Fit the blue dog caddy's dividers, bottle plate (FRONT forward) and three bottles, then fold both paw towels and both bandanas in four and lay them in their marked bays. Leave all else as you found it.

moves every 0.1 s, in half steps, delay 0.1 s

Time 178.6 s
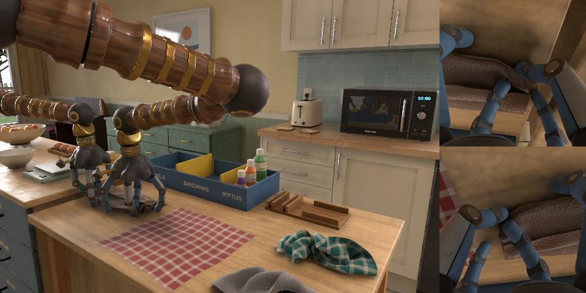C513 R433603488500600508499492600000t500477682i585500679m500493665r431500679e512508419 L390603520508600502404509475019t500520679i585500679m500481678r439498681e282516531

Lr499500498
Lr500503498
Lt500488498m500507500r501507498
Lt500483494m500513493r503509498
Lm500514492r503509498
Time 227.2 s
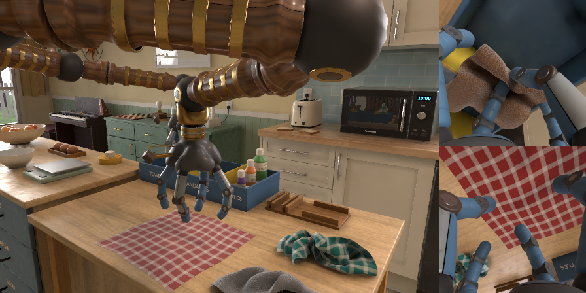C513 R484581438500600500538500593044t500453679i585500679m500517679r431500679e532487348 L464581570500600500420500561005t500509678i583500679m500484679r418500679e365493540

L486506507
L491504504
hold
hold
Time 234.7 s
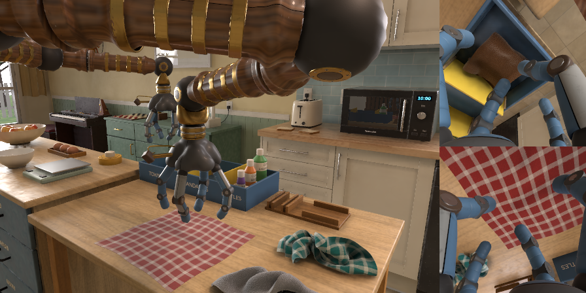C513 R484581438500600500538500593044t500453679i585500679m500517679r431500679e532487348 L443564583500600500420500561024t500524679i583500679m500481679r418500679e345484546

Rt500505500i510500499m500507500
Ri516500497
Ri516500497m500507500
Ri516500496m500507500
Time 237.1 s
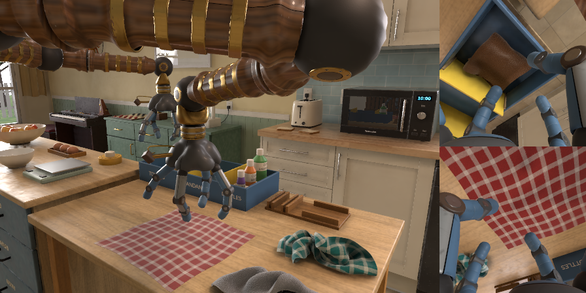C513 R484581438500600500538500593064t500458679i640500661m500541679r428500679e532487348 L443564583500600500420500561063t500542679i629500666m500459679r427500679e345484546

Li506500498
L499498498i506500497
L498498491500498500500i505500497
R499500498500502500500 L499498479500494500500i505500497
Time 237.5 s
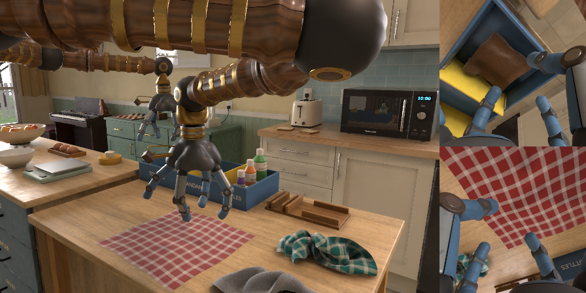C513 R484581438500600500538500593064t500458679i640500661m500541679r428500679e532487348 L443564582500600500420500560064t500542679i636500663m500458679r427500679e345484546

R501500496 L500496463500486500500
R502500494 L502494447500482500500
R502500494 L503492433500478500500
R502502494500502500500 L503492424500474500500
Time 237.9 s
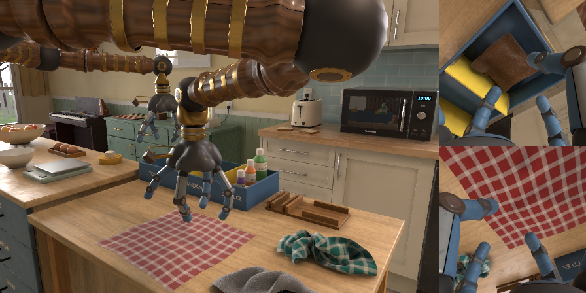C513 R485582437500600500539500592064t500458679i640500661m500541679r428500679e532488347 L444563572500600501413499549064t500542679i639500661m500458679r427500679e342484547

R503502495 L504494422498472499500e500498500
R504502493500502500500 L503494424498472499500
R502500492 L503492424498474499500
R502502494500502500500 L504494422498474499500
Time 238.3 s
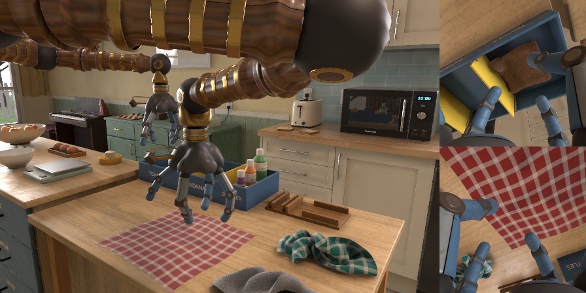C513 R486582436499600500540500592064t500458679i640500661m500541679r428500679e532488345 L445562555500600501404500529064t500542679i639500661m500458679r427500679e341484547

R502502494 L504494422498474499500
R502502494 L504492422498472499500e511500499
R502500494501502498500 L502492422498472499500e517496498
R503500495 L502492422499474502500
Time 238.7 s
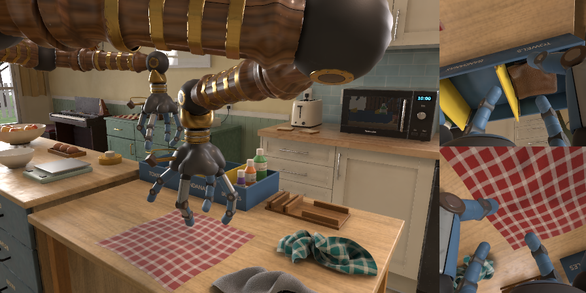C513 R487583435500600500541500591064t500458679i640500661m500541679r428500679e531488343 L446561538500600501400500508064t500542679i639500661m500458679r427500679e342484547

R504502493500502500500 L501496424499474502500
R502504494 L503500424498472499500
R501504496500502500500 L502502422498472499500
R501504496 L500506423498472499500e522510495
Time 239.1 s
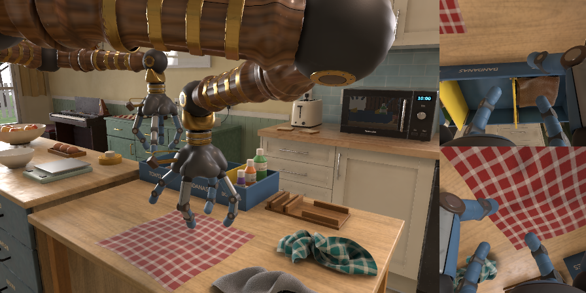C513 R488584434500600500542500591064t500458679i640500661m500541679r428500679e531489342 L447561521500600501401500487064t500542679i639500661m500458679r427500679e346485546

R502504494500502500500 L500510428498472499500
R502504494 L499512432498470499500
R502504494 L498516435500468500500
R502506494500502500500 L498520437500468500500
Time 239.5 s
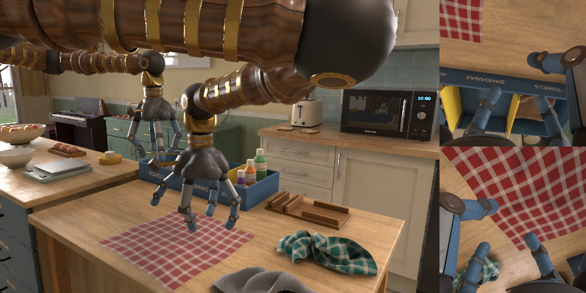C513 R489585433500600500543500590064t500458679i640500661m500541679r428500679e531489340 L448563506500600501407500464064t500542679i639500661m500458679r427500679e351488545

R502508494 L496522437498468499500e525524490
R502508494501502498500 L495524441498468499500e525520490
R502506494 L495528439498468499500
R502508494500502500500 L495528439500466500500
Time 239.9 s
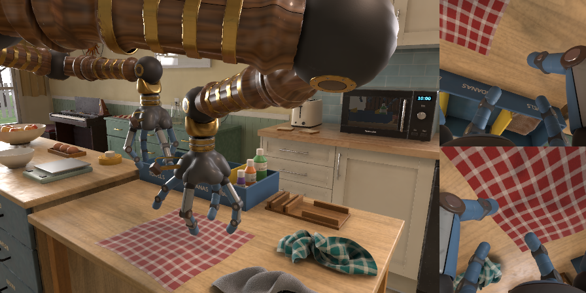C513 R490587431500600501545499590064t500458679i640500661m500541679r428500679e530490339 L447569492500600500418500442064t500542679i639500661m500458679r427500679e356493543

R502508494 L495528439500468500500
R502508494500502500500 L495530439500468500500
R503508497 L495528441500468500500
R501508496500502500500e501500504 L495528441498468499500e525530484
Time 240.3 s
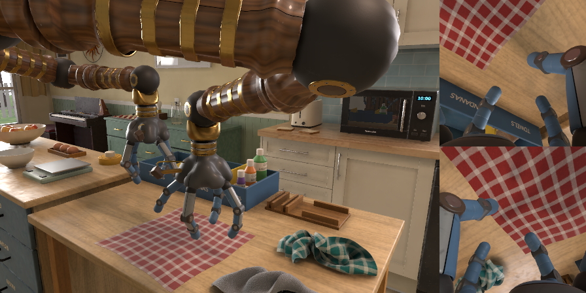C513 R491590430500600501546500589064t500458679i640500661m500541679r428500679e530492337 L447576479499600501436500423064t500542679i639500661m500458679r427500679e363501539

R502508494 L493526447499470498500
R501506496 L494522453501476498500
R499502498500502500500 L496514468500484500500
R499500498 L499508481500490500500
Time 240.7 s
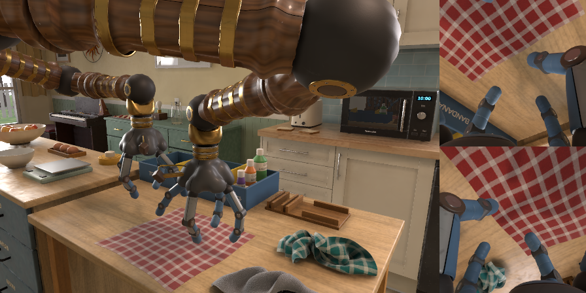C513 R492591430499600500547500588064t500458679i640500661m500541679r428500679e530491337 L447581469500600500451500413064t500542679i639500661m500458679r427500679e367506536

R498500499 L498502491
hold
hold
hold
hold
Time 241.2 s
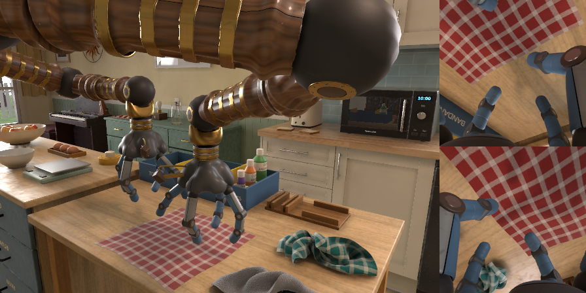C513 R492591430499600500547500588064t500458679i640500661m500541679r428500679e530492337 L447581468500600500453500412064t500542679i639500661m500458679r427500679e368507535

R498502499 L499506498
R498506499 L503516497
R496510499 L506524493
R496514499 L506530491
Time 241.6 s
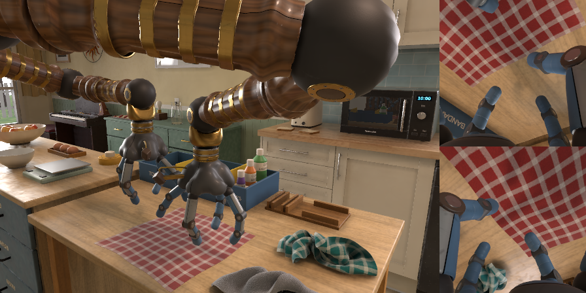C513 R492593430499600500547500588064t500458679i640500661m500541679r428500679e529493337 L448585467500600500453500412064t500542679i639500661m500458679r427500679e369509534

R498516499 L509532490
R498516499 L509532490e513514489
R498514499 L509532490e511512490
R496514499 L509534490e509516490
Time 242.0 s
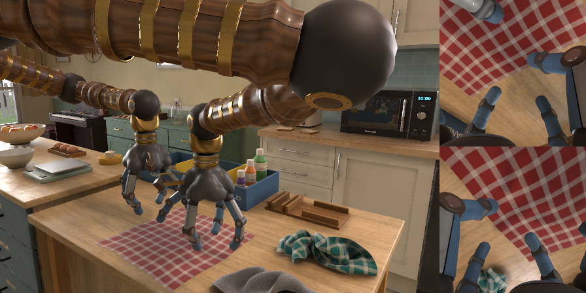C513 R492597430499600500547500588064t500458679i640500661m500541679r428500679e529495337 L450592465500600500453500412064t500542679i639500661m500458679r427500679e371512532

R496516499 L508534492e509518488
R498516499 L506532491e509518488
R498512499 L503524495e504514493
R496510501 L501518496e502512494
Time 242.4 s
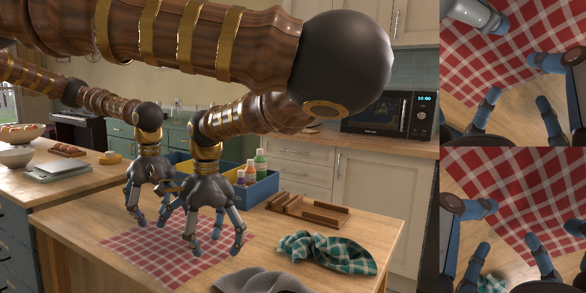C513 R492600429499600500547500588064t500458679i640500661m500541679r428500679e529497337 L452599463500600500453500412064t500542679i639500661m500458679r427500679e373516530

R496510501 L498514499e501508496
R498510499 L498512499
R498510499 L498512499
R498508499 L498512499
